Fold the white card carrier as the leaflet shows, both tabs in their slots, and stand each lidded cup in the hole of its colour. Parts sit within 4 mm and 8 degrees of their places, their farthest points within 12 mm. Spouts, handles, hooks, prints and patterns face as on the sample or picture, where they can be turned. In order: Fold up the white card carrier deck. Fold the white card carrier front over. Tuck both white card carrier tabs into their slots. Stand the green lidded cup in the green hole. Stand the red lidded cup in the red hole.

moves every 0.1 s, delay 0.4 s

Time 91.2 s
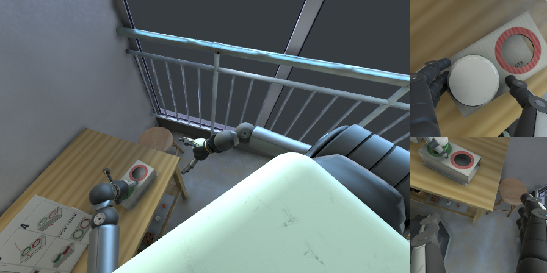C556 R476671340430571513499481598126t500425645i523574647m500574647r477574647e596617299 L405694310482590538590500543089t500554645i523448647m500448647r477442646e444641201

L500499499t500502500i500498500m500498500r500502500
L501493497t500505500i500495500m500495500r500496501
L502485495m500495500r500494501
L503477493r500494500
L502472492t500499500i500500499m500500499r500498500
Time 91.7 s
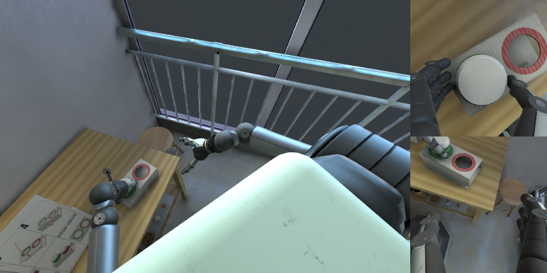C556 R477671340430571513499481598126t500425645i523574647m500574647r477574647e596617299 L405694310482591538590500543089t500555645i523448647m500448647r477450647e444641201

L497474496499499499500t500502500i500497500m500498500r500496499
L489479502499498499500t500506500i500494500m500494500r500493500
L475483513498496498500i500494500
L462487523497494498500r500496500
L456490528497493498500
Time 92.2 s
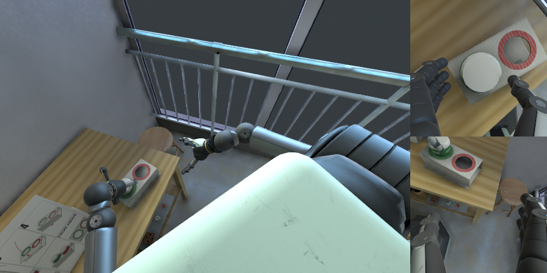C556 R476671340430571513499481598126t500425645i523574647m500574647r477574647e596617299 L406684307482591538590500543097t500558645i523444647m500444646r477444647e444641200

L454490529497492498500
L453490525498492497500
L452490521498493497500
L452492513497493498500
L451493507497492498500
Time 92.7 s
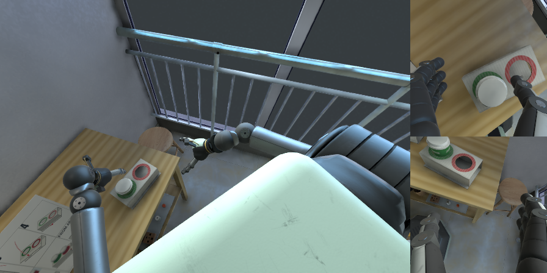C556 R476672340430571513500482598126t500425645i523574647m500574647r477574647e596617299 L389677318482593532586499552108t500564645i523438647m500438647r477438647e436638221

L448495498497492498500
L448497490497492498500
L450498482497492498500
L453499477498493498500
L456499470498493498500
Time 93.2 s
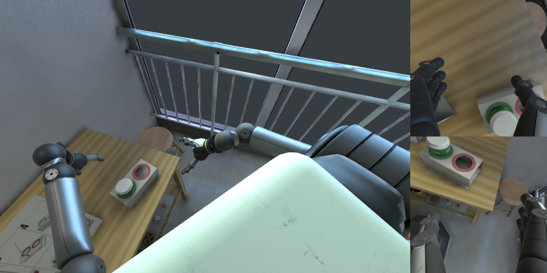C556 R477671340430571513499481598126t500425645i523574647m500574647r477574647e596617298 L363673326483595525577497564109t500564645i523438647m500438647r477438647e422628239

L462500465497492498500
L469499459497492498500
L475500454497493497500
L479500450497493497500
L481500448497492497500
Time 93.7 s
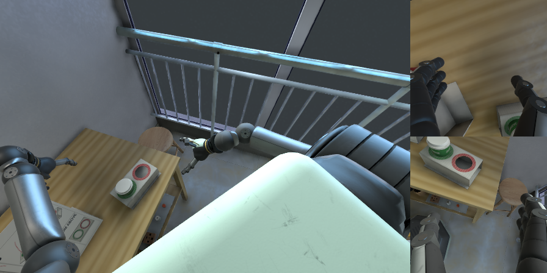C556 R477671340430571513499481598126t500425645i523574647m500574647r477574647e596617298 L337673315485597517567497574109t500564645i523438647m500438647r477438647e410621241

L483500450497493498500
L486500456497494498500
L489499466497495498500
L493500478498497499500
L496499489
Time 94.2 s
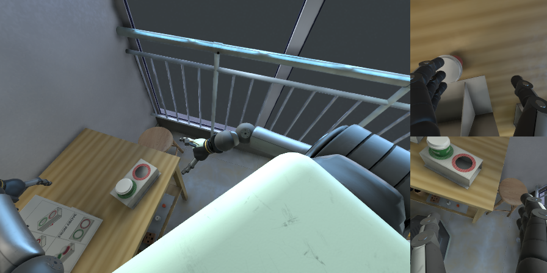C556 R477671340430571513499481598126t500425645i523574647m500574647r477574647e596617299 L324673289488599510556498583109t500564645i523438647m500438647r477438647e406624231

L499499496500499500500
hold
hold
hold
hold
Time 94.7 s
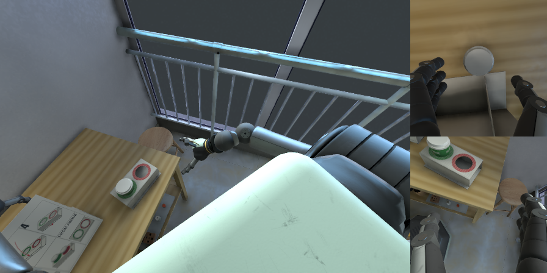C556 R477671340430571513499481598126t500425645i523574647m500574647r477574647e596617299 L320673276489599506551500586109t500564645i523438647m500438647r477438647e404624228

L501499499
L502499499
hold
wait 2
L500504500
L499511500
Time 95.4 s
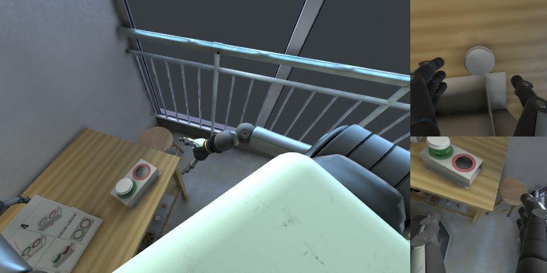C556 R477671340430571513499481598126t500425645i523574647m500574647r477574647e596617299 L320673276490599506550500586109t500564645i523438647m500438647r477438647e404625227

L499519501
L499524502
L499523502e497498500
L498522501t500497500i500502500m500501500
L498521500t500494500i500505500m500505500r500504500
L499521500t500491500i500508500m500508500r500508500
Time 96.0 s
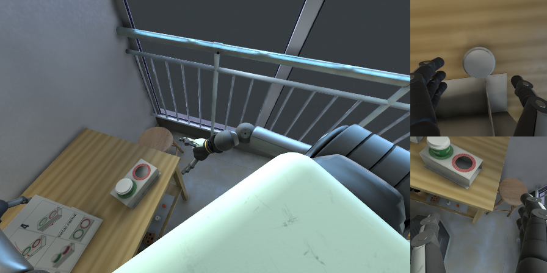C556 R477671340430571513499481598126t500425645i523574647m500574647r477574647e596617299 L320680277490599506550500586109t500564645i523438647m500438647r477438647e404624228

L499517500t500491500i500505500m500510500r500510500
L499513500t500493500i500505500m500505500r500504500
L500506500t500501500i500505500m500504500r500504500
Lt500501500
Lt500499500
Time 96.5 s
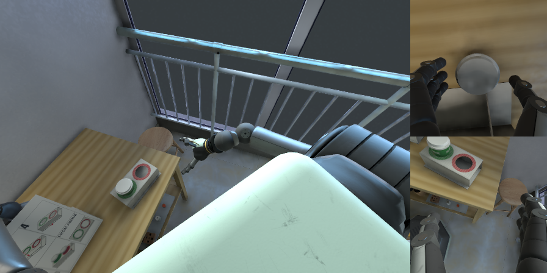C556 R477671340430571513499481598126t500425645i523574647m500574647r477574647e596617299 L319692278490599506550500586097t500558645i523444647m500444647r477443647e402623229

Lt500498500i500501500m500501500r500499500
Lt500497500i500503500m500502500r500501500
Lm500503500r500502500
Lt500495500i500505500m500505500r500504500
Li500505500m500505500r500504500
Lt500496500i500505500m500505500r500504500
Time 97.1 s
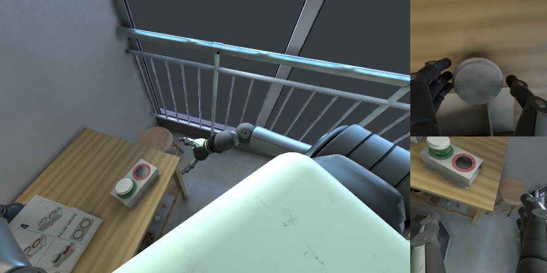C556 R477671340430571513499481598126t500425645i523574647m500574647r477574647e596617299 L318695278490599506550500586087t500554645i523450647m500450647r477448647e402622229

Lt500497500i500505500m500505500r500504500
Lt500497500i500505500m500505500r500504500
Lt500496500i500505500m500505500r500504500
Lt500496500i500505500m500505500r500504500
Lt500496500i500505500m500501500r500505500
Lt500496500i500505500m500499500r500505500
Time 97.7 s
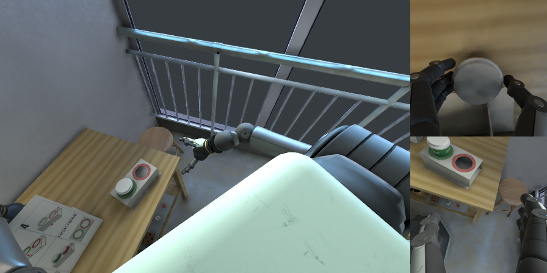C556 R477671340430571513499481598126t500425645i523574647m500574647r477574647e596617299 L318695278490599506550500586075t500549645i523457646m500457647r477454647e402622229

Lt500496500i500505500m500499500r500505500
Lt500495500i500505500r500505500
Lt500495500i500505500r500505500
Lt500500499i500505500r500505500
Lt500501500i500499500r500505500
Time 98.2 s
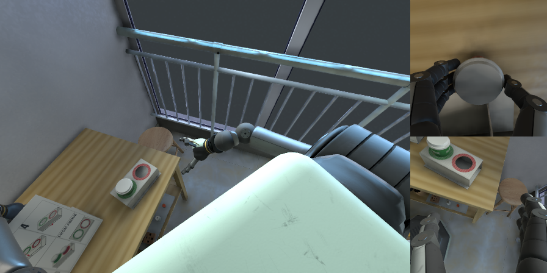C556 R477671340430571513499481598126t500425645i523574647m500574647r477574647e596617299 L318695278490599506550500586068t500545645i523464647m500459647r477460647e402622229

Li500499500r500505500
Li500499500r500506500
Lr500506500
Lt500497500i500501500m500501500r500501500
Lt500492499i500504499m500504500r500502499
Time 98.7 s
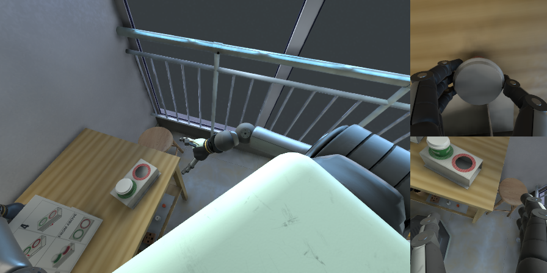C556 R477671340430571513499481598126t500425645i523574647m500574647r477574647e596617299 L318695278490599506550500586067t500543645i523467647m500459647r477467647e402622229

Lt500488499i500506499m500506500r500504499
Lt500488498r500506498
Lt500488499i500507499m500506499r500508498
Li500508499m500507499r500509498
hold
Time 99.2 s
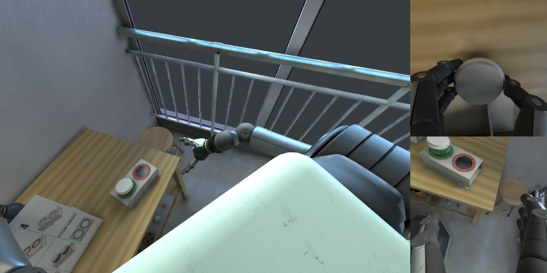C556 R477671340430571513499481598126t500425645i523574647m500574647r477574647e596617299 L318695278490599506550500586064t500542645i523467646m500461647r477469647e402622229

hold
L500492499
L501484500500501500500
L502476503
L505472510500502500500
L510475524500505500500
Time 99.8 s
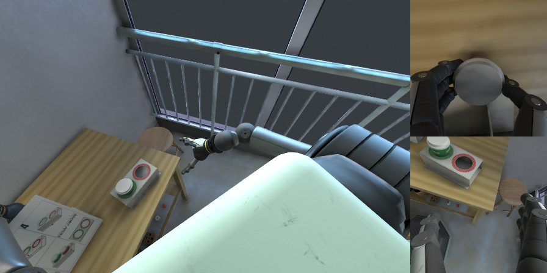C556 R477671340430571513499481598126t500425645i523574647m500574647r477574647e596617299 L318695278490599506550500586061t500540645i523468646m500461647r477470647e402622229

L516481539500509500500
L519486546500510500500
L519487547500510500500
L519487548500510500500
L519486547500510500500
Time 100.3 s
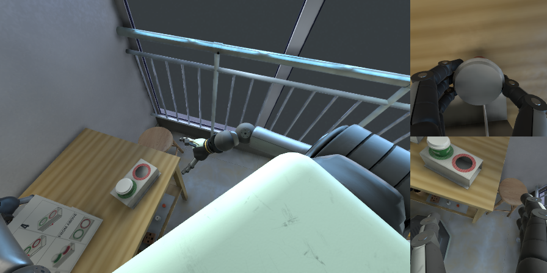C556 R477671340430571513499481598126t500425645i523574647m500574647r477574647e596617299 L321683286490599507555500583061t500540645i523468647m500461647r477470647e403621233

L521486544501511500500
L524486540501511500500
L529488531500511500500
L534487524500511500500
L541488515501512500500
